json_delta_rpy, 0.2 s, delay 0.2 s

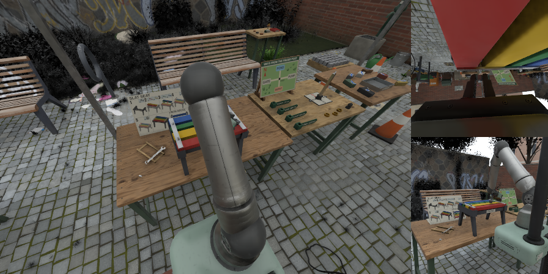R 530 -285 282, 22 -82 -53, 97 26 0, 14. Camera 5 121 862, 62 -25 -75, -37 -93 0

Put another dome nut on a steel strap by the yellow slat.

{"arm": {"position": {"x": 2.7, "y": -6.3, "z": -2.8}, "grip": 0.00}}
